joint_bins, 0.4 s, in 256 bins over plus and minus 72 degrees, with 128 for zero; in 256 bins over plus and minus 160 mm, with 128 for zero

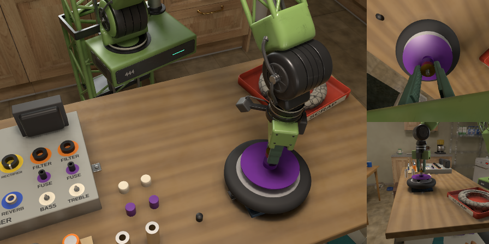R joints 4 31 105 0 44 -50, 805 -47 116, 0 0 -100, -72 69 0, 29. Torso joints 567. Base. Camera 1106 -507 769, -55 40 -73, 58 81 0

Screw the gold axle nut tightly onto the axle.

128 128 128 128 128 191 0 128 128 128 128
